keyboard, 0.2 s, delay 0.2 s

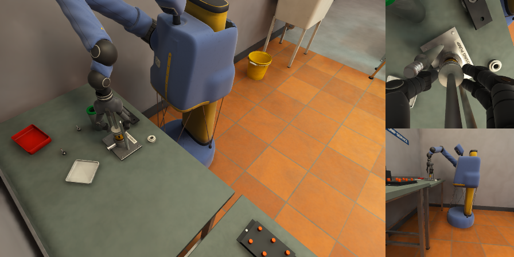R -318 771 665, 1 100 0, 97 -1 23, 43, tips 0 -33 177, 15 32 179, -15 33 178. Base. Camera 1697, 3 76 65, 100 -4 0

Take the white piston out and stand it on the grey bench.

> r12 x18
